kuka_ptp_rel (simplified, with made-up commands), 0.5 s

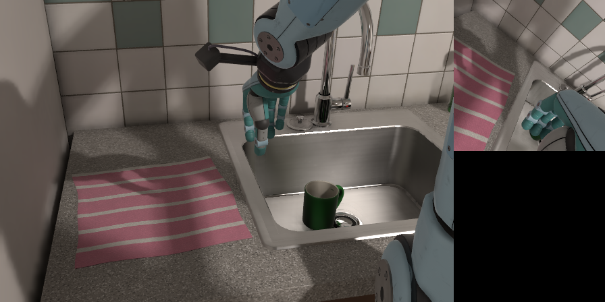R joints 107 -12 33 142 -20 15 38, 328 -429 360, 0 1 -100, -4 -100 -1, 30, tips 15 25 124, 21 69 125, 4 69 125, -12 70 122, -28 72 109. Torso joints 634. Camera 502 238 724, -16 -86 -49, -98 18 0

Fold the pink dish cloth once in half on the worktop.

PTP_REL {A1 -4.04, A2 0.40, A3 -4.99, A4 0.42, A5 -2.15, A6 -0.29, A7 0.80}
GRIP(29.3)
SET_torso({t1 -45.5})
